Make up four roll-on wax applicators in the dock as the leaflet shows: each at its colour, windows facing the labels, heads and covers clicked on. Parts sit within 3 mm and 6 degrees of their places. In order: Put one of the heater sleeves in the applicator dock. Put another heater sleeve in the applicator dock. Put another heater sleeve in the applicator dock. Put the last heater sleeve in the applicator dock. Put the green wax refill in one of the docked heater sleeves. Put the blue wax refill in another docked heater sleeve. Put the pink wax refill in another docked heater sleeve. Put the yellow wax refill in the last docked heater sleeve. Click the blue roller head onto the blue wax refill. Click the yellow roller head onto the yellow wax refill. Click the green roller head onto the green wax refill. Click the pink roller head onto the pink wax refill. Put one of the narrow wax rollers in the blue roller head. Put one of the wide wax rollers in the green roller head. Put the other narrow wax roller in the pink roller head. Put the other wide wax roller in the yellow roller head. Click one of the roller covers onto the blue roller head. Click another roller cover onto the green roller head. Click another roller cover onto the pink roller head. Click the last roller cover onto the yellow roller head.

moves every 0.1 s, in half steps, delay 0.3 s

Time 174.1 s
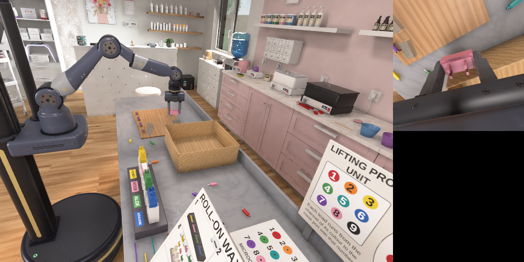C528 R477624528500600500599500516049e404535505

R480470376498544501500
R481474378498544501500
R481476375498544501500
R481480375500544500500
R481482375500544500500
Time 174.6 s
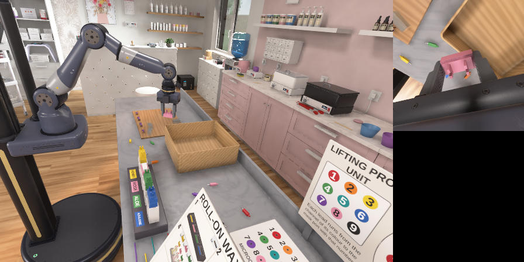C528 R473615495500600500597500475049e397524489

R481484375498544501500
R481486375498542501500
R481490375500540500500
R481494375500540500500
R481498375498538501500
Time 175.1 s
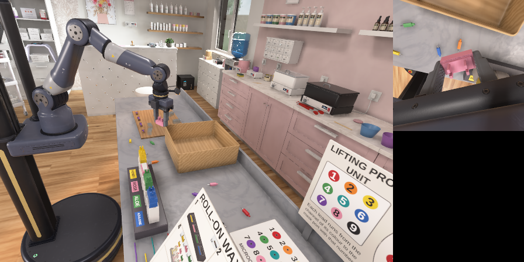C528 R468610461500600500578500437049e392520474

R481506375498534501500
R481518378497530499500
R482538386499528498500
R484554403500524500500
R491560440498516501500
